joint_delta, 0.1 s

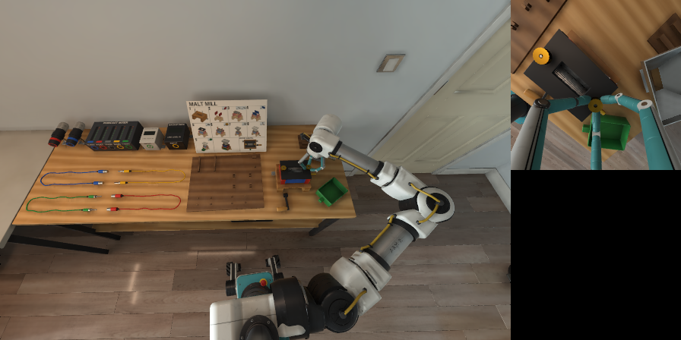R joints 118 62 -103 111 100 -92 131, 570 -330 151, 1 0 -100, 14 -99 0, 19, tips 0 -16 199, 13 8 199, -14 9 200. Torso joints 254. Base. Camera 151 -19 978, 47 -6 -88, -13 -99 -1

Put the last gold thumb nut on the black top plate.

R506499490500502504793485t500513496i481492493m520487492 T501 B500500500
